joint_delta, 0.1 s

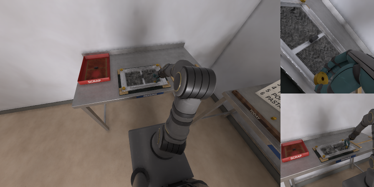R joints 23 16 6 115 37 19 -53, 509 -88 68, -1 0 -100, 100 6 -1, 19, tips 13 22 104, 19 55 105, 5 53 105. Torso joints 523. Base. Head -12 54. Camera 11 144 630, 57 -12 -81, -20 -98 0

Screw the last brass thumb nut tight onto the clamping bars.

R638571539418563591293485t501512497i499495499m499495498 B500500500 E500500
